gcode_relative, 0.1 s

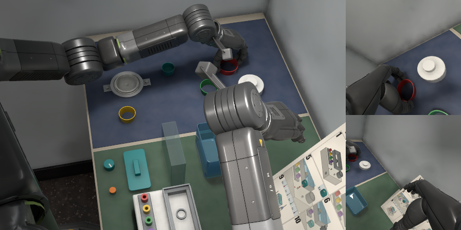R 470 -182 268, 0 0 -100, 100 0 0, 96, tips 15 -12 123, 21 106 124, 4 106 125, -13 107 122, -28 104 102. L 671 169 23, 0 0 -100, -100 1 0, 54, tips 15 -12 124, 24 -81 125, 6 -81 125, -10 -41 66, -22 -39 59. Base. Camera 92 -471 995, 30 48 -82, 86 -51 2

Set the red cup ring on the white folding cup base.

T2 G91 G1 X0.0 Y0.0 Z0.0 A0.0 B0.0 C0.0 S38.5
T2 M100 (thumb) 0.0 -6.0 0.1
T2 M100 (middle) 0.1 1.8 0.1
T2 M100 (ring) 0.0 0.0 -2.2
T2 M100 (little) 0.4 0.0 -2.2
